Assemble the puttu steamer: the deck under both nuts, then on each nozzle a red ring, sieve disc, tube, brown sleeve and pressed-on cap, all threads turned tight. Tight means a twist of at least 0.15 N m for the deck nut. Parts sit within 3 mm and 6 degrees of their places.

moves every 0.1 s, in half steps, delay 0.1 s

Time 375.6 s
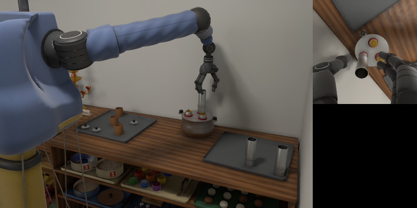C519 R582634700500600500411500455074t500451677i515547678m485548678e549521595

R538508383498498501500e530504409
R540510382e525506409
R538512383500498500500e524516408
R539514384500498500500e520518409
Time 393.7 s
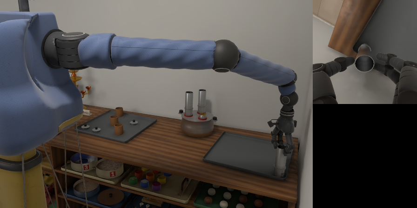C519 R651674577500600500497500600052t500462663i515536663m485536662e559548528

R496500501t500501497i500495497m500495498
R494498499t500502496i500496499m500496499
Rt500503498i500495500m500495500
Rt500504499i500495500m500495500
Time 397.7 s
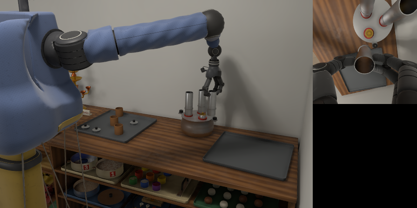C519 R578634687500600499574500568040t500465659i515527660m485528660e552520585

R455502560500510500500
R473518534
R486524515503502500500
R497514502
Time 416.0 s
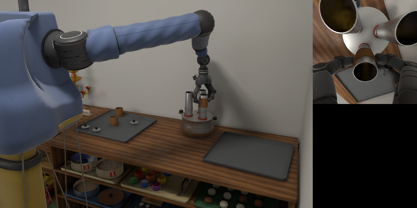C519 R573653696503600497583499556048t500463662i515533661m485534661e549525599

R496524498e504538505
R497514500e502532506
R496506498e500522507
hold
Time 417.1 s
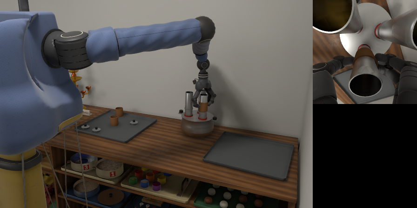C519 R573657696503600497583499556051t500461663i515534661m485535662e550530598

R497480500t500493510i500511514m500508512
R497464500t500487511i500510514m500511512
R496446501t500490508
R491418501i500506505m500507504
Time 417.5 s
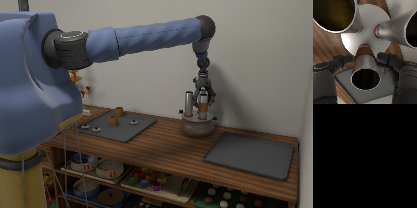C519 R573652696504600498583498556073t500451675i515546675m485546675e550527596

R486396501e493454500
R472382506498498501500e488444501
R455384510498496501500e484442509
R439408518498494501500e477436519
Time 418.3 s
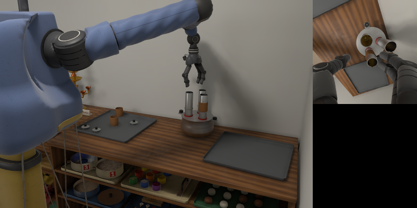C519 R552620702503600498578499563080t500448677i515550678m485550678e544507599

R380544533500482503500e485522548
R379550534500480503500e482524553
R378550533501480502500e480526557
R378550533501480502500e476526559
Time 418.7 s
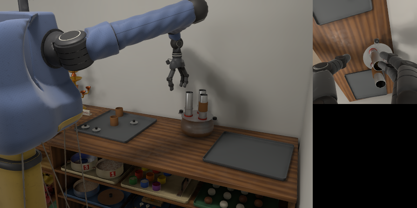C519 R527631709503600497569500573080t500448677i515550678m485550678e540511611

R378550533502480503500e473530564
R379550534502480503500e468532568
R380550533501478502500e467534566
R382550532501478502500e467548566
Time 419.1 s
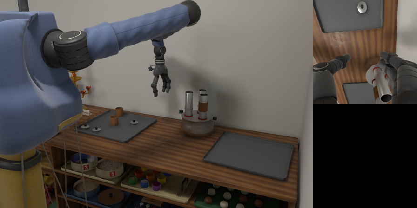C519 R498643717502600499555500584080t500448677i515550678m485550678e533516625

R384550531500480503500
R383550533501480502500
R382550535501480502500e447540573
R380550533502480503500e443536571
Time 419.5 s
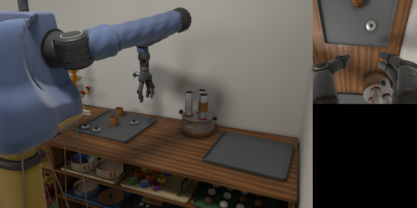C519 R476653723502600499543501590080t500448677i515550678m485550678e523525640

R378550533502482503500e439536569
R379550531501482502500
R379552531501482502500
R385552532503486500500e428548565
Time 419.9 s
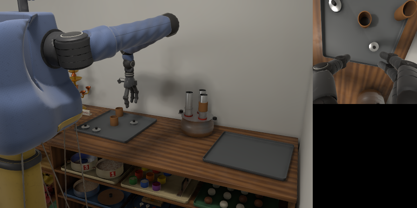C519 R448666731500600499529501596080t500448677i515550678m485550678e508533656

R392556529503488500500e428542560
R412554525503490500500
R431554518501492502500
R460550510
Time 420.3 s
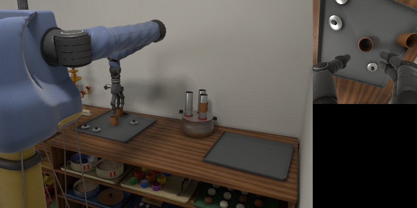C519 R430677737500600500522500598080t500448677i515550678m485550678e494542667

R485538503
R496522498
hold
R497498500
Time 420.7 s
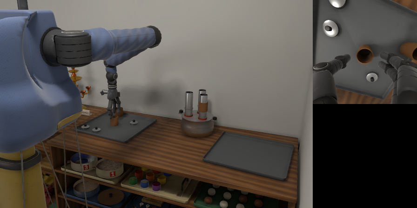C519 R427684737500600500521501598080t500448677i515550678m485550678e492546668

hold
hold
hold
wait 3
R499498498
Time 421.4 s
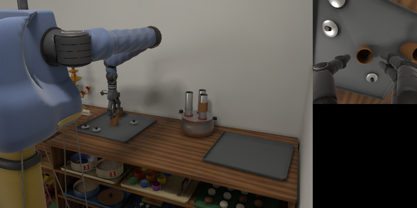C519 R427685737500600500521500598080t500448677i515550678m485550678e492547668

hold
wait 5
R499514498t500504499i500495498m500495498
R499532498
R497542500t500504499i500495497m500495497
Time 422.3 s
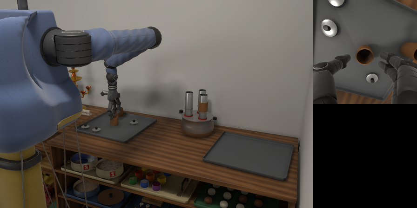C519 R427689737499600500521500598073t500451676i515546676m485546676e492549668

R497540500t500505496i500493493m500494493
R498532501t500506493i500494493m500495493
R499524498t500505493i500495493m500495493
R499514498t500505492i500496492m500496492
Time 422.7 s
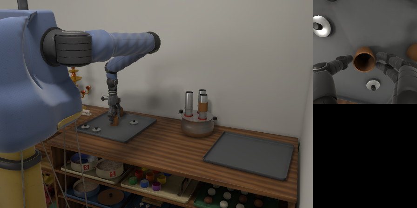C519 R427696738499600499521501598060t500457670i515539669m485540669e490555668

R499508498t500504493i500496493m500496493
Ri500496493m500496493
Rt500502496i500496496m500495496
Rt500499502i500501501m500495498
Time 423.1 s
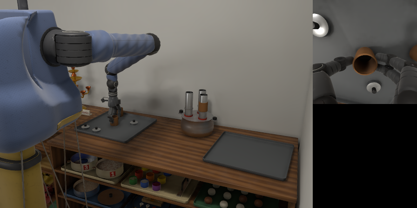C519 R427697737500600500521500598052t500460663i515535661m485535661e490556668

Rt500500503i500499500m500499500
Rt500506502i500496499m500498500
Rt500511498i500492497m500496499
Rt500512497i500492497m500495498
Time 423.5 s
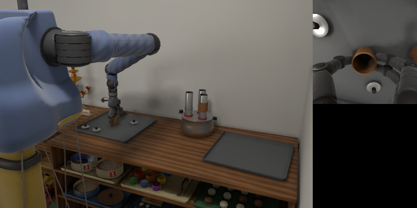C519 R427697737500600500521500598049t500462666i515535661m485533661e490556668

Rt500511496i500490496m500492497
Rt500511493
Ri500490497
hold
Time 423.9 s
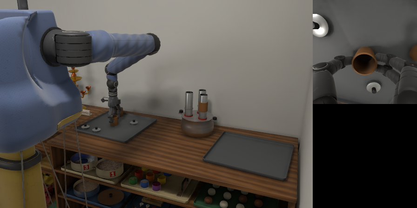C519 R427697737500600500521500598048t500462664i515534660m485532660e490556668

R497492500
R497484500
R502470499
R510456497500498500500
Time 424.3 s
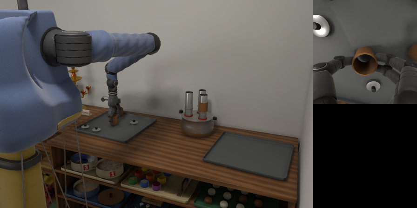C519 R427694738500600500521500598048t500463663i515534660m485532660e491554668

R531440495500496500500
R553428491499494498500
R579422489499490498500e551438468
R594424486500486500500e558432457
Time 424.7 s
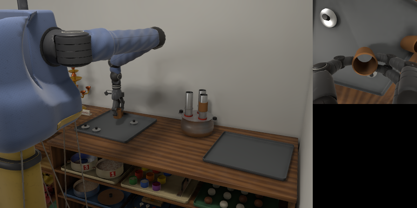C519 R439680736500600500516500599048t500463663i515534660m485532660e500543662

R604428486500484500500e561438451
R609430487499484498500e558446447
R611436486497482500500e552452449
R609436487497480500500e548452450
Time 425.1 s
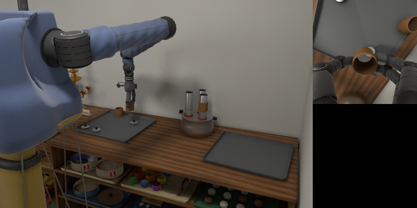C519 R462666733500600500504500600048t500463663i515534660m485532660e513530651

R611440486499480498500e543454451
R613440485499478498500e541460450
R614438486499478498500e536460451
R614440486500478500500e532458452
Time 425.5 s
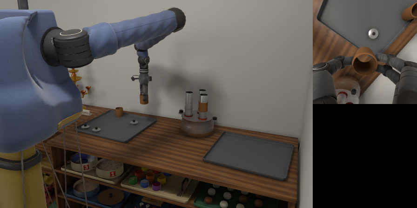C519 R487653731500600500488500599048t500463663i515534660m485532660e523520639

R613440485500478500500
R611438486500478497500
R611440486500478497500
R611438486499478498500e514466468
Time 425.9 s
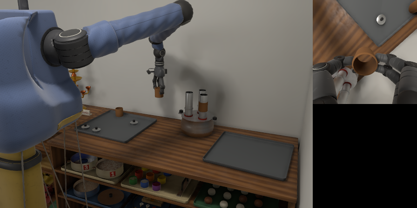C519 R511641728500600501471499596048t500463663i515534660m485532660e530511628

R611438486499478498500e513476471
R611438486499478498500e517496473
R614444483499478498500
R614446483499480498500
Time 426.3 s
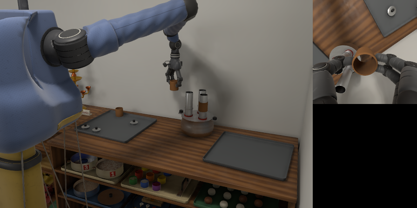C519 R536629725499600500456500590048t500463663i515534660m485532660e534507620

R615450485500482497500
R615456485500482497500e495490504
R608470485500484497500e491496514
R595486488500486497500
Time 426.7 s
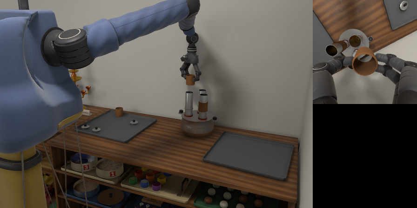C519 R561621722499600500444499583048t500463663i515534660m485532660e534504618

R572510490500490497500
R551528492499494498500e503550520
R525538494e506556518
R508534497
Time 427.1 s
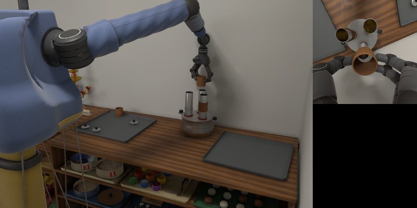C519 R574626721499600500440499580048t500463663i515534660m485532660e535511620

R497518500500500497500
hold
hold
hold
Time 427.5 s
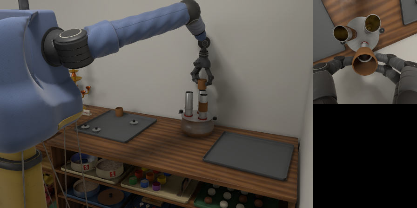C519 R574628721500600500440500580048t500463663i515534660m485532660e535512620

hold
hold
hold
hold
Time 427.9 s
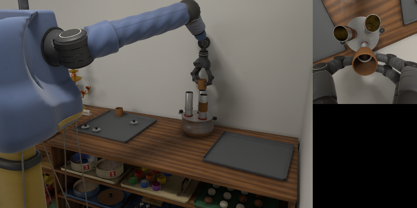C519 R574629721500600500440500580048t500463663i515534660m485532660e535512620

hold
hold
hold
R496496498
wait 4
R496496498
hold
hold
R499498498498500501500
R503500500498500504500
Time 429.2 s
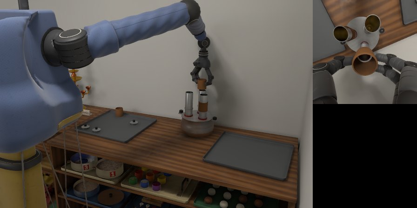C519 R574629721499600499440500580048t500463663i515534660m485532660e535512621

R505502504499500506500
R502504503499500506500
R497504500
R496506498
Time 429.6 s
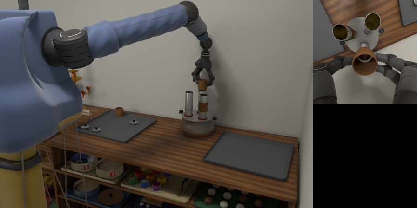C519 R575630722496600499440499580048t500463663i515534660m485532660e534515624

R496508495i500491498m500494499
R498508497
R496508498
R494508499
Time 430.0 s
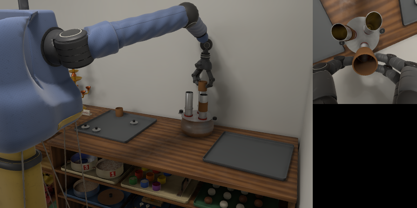C519 R575633721496600499440499580048t500463663i515534661m485532660e534516624

R496508498
hold
hold
hold
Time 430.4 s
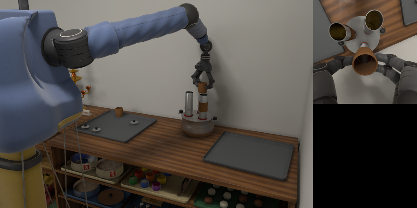C519 R575634721496600499440499580048t500463663i515534661m485532660e534517624

hold
R496514498
R496534498
R496552498
R496558498
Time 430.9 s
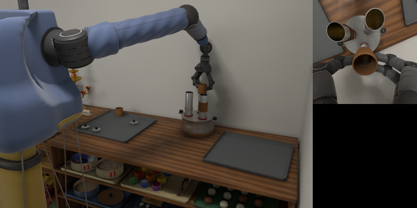C519 R575639721496600499440499580048t500463663i515534661m485532660e535521625

R496558498
R496556498e499568513
R496546498
R496538495
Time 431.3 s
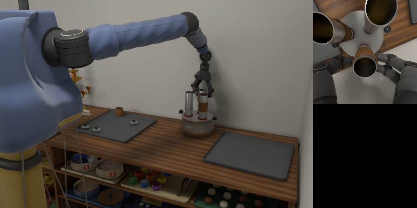C519 R575653721496600499440499580048t500463663i515534661m485532660e535532625

R497520500502500499500
R496516498
R496506498
hold
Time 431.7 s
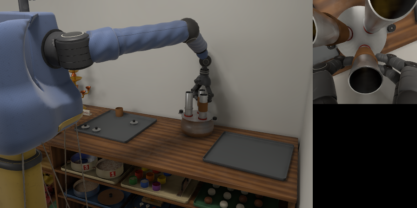C519 R575658721496600499440499580048t500463662i515534661m485532660e536534625

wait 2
Rt500506498i500495499m500497499
R496496498t500500501i500499500m500499500
R496494498t500498502i500501502m500501500
R497492500t500498504i500503505m500503501
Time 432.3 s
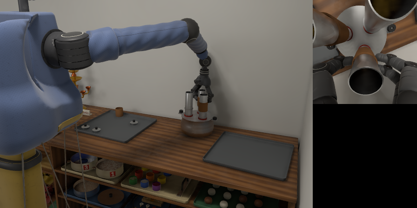C519 R575657721496600499440499580051t500460664i515536662m485533660e536534625

R497488500t500496506i500504507m500504503
R496482498t500493510i500508513m500511514
R496466498t500489510i500509511m500511514
R496448498t500492507m500508511
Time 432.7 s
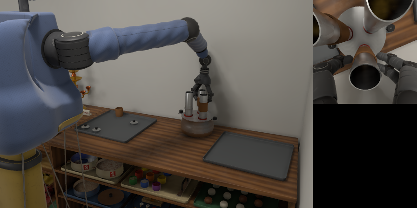C519 R575654721497600499440499580068t500453674i515544674m485543672e536532625

R493424498t500496503i500506504m500508506
R492408499
R481402504m500504502
R468412511500498500500t500499500e482456516
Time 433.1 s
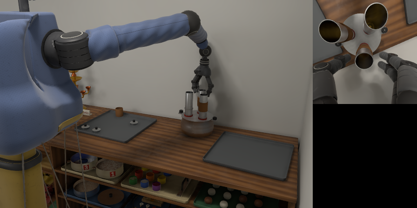C519 R573637722497600500440498580079t500449677i515550678m485551678e536522622

R451436518499496498500
R436462524497494500500
R415494533498492501500
R402516539500492500500
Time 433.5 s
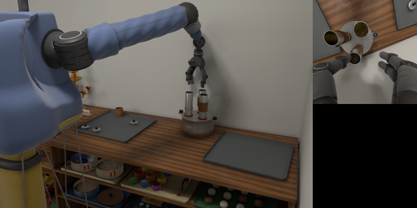C519 R561628727497600499436499577080t500448677i515550678m485551678e533516624

R392532542500490500500
R387536545500488500500e472520543
R387536545502486499500e468518548
R384536545502486499500e466526552
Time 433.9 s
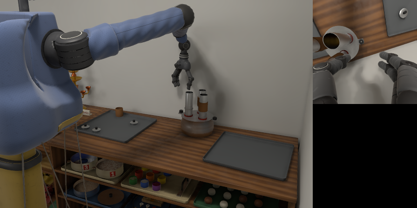C519 R538636737498600499430500571080t500448677i515550678m485551678e528518632

R386538544501486502500e463530554
R387540545501486502500e459528555
R387538545502486499500
R384538545502484499500
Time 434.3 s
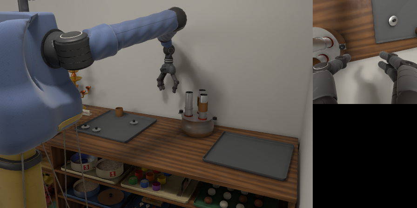C519 R514645747499600499423500564080t500448677i515550678m485551678e519523643

R386538544502484499500
R387538545503484500500e440528561
R387538545501484502500
R385536547500484500500
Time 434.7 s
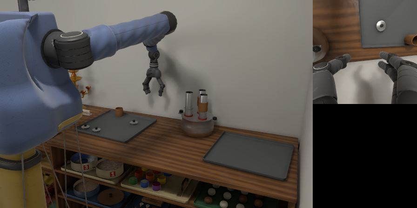C519 R487655758499600499415499553080t500448677i515550678m485551678e507528655

R385538547502486499500
R387540545502486499500
R389538544502486499500e414534558
R386538544502486499500
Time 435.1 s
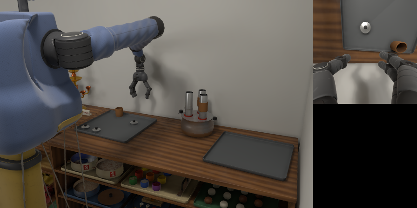C519 R466663766499600499410500545080t500448677i515550678m485551678e491535668

R385538547502488499500
R389538544502488499500
R394544541502490499500
R404544538502492499500
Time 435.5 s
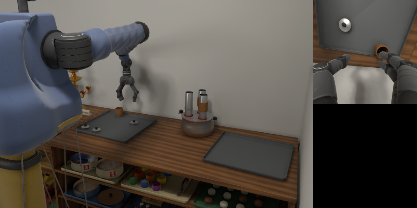C519 R443672776500600499407500537080t500448677i515550678m485551678e470544678

R422546529503494500500e414550531
R444544521503496500500e429544522
R470542510
R487538499
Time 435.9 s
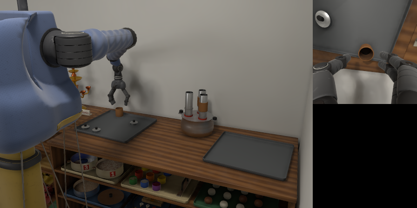C519 R430683781500600499406500534080t500448677i515550678m485551678e456552683

R500516500
hold
hold
hold
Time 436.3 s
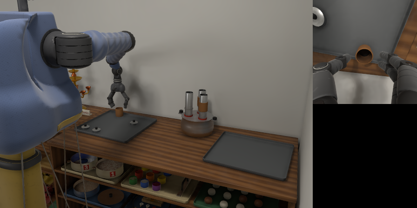C519 R430685781500600500406500534080t500448677i515550678m485551678e455554683

hold
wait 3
R500500497
hold
hold
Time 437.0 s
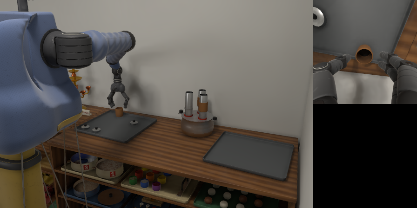C519 R431685781500600500406500534080t500448677i515550678m485551678e456554683

hold
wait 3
R498512497t500505498i500495498m500495499
R498528497
R496538498t500505497i500495497m500495498
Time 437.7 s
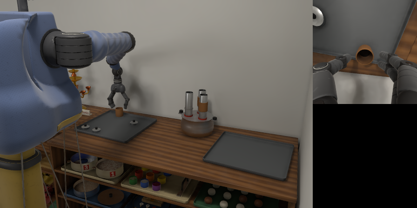C519 R431688781500600500406500534073t500452676i515547677m485548677e455557683

R497538500t500506493i500494493m500493493
R499532498t500505493i500495493m500494493
R500524497t500505492i500495492m500495492
R500514497t500504493i500496493m500496493e483532500
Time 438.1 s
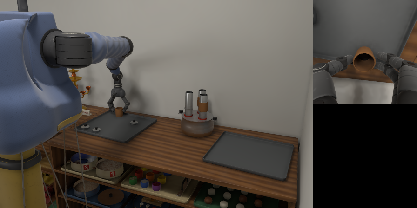C519 R430696782500600500406500534058t500459667i515539668m485539669e452563683

R498508497i500496493m500496493e484532502
Ri500496494m500496493e486524501
Rt500501498i500496496m500496495
Rt500500501i500495498m500496497
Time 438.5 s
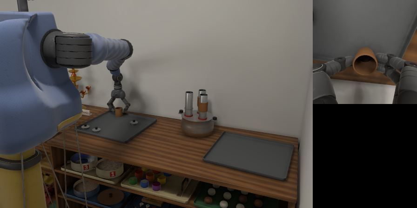C519 R430697781500600500406500534051t500461663i515535661m485534661e452565683

R498498497t500499503i500501500m500501500
Rt500504502i500498500m500499500
Rt500509499i500496499m500496499
Rt500512497i500493498m500493498
